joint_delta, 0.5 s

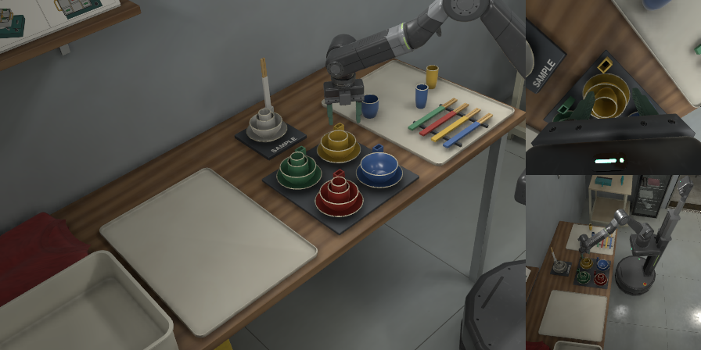R joints -23 55 60 0 65 74, 666 186 113, 0 0 -100, -78 -63 0, 69. Torso joints 470. Base. Camera -182 1431 1155, 54 -56 -63, -77 -63 -11

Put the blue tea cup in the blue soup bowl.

R605500514499486396505 B500500500
